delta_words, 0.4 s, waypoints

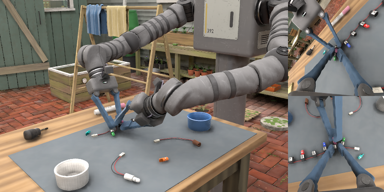R -104 388 914, 33 81 -48, -76 -7 -65, 13. L -80 374 883, -61 53 59, 70 71 9, 8. Camera 413, -1 31 95, 100 2 0

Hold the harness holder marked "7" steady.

R right 7 up 5 near 5 tipaway 0 close 13 L left 7 down 8 away 11 tipright 1 close 8
